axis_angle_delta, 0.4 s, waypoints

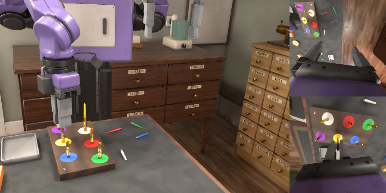R 536 -76 878, 0 0 -100, 87 49 0, 16. L 563 168 1091, 0 0 -100, 0 100 0, 94. Camera 1166 -35 1179, -91 23 -36, 22 97 5

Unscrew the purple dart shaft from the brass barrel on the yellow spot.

right position: 0.0 -0.1 0.0; rotation: 0.00 0.00 -1.00 48.8; gripper: 0.0
left position: 0.0 0.0 0.0
